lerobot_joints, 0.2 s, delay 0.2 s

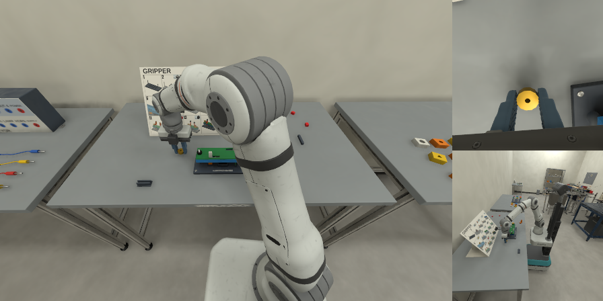R joints -45 26 95 0 60 43, 449 383 31, 0 0 -100, 2 -100 0, 26. Torso joints 328. Base. Camera 3 156 524, 68 6 -73, 8 -100 0
{"j1.pos": -44.6, "j2.pos": 25.6, "j3.pos": 94.6, "j4.pos": -0.1, "j5.pos": 59.7, "j6.pos": 43.2, "grip.pos": 24, "t1.pos": 327.7, "forward.pos": 0.0, "left.pos": 0.0, "turn_left.pos": 0.0}

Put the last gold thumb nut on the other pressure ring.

{"j1.pos": -44.3, "j2.pos": 21.3, "j3.pos": 96.5, "j4.pos": -0.6, "j5.pos": 62.1, "j6.pos": 11.6, "grip.pos": 14, "t1.pos": 327.7, "forward.pos": 0.1, "left.pos": 0.0, "turn_left.pos": 0.0}
